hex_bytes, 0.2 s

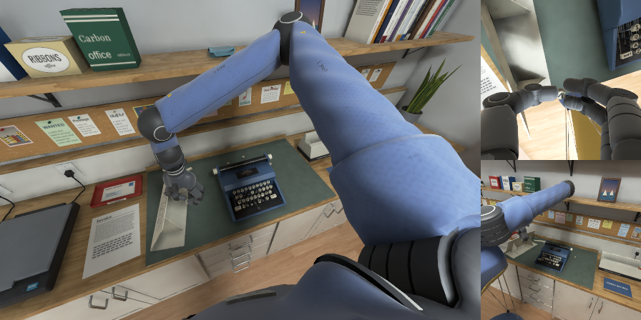R -213 600 369, 0 100 0, 100 0 -6, 7, tips 0 -15 158, 15 13 159, -15 15 160. Base. Head -20 45. Camera 816, 0 71 70, 100 0 0

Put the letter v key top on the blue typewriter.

81BA2F8E480080CC90FA0800800800800800800800800800800800800800800
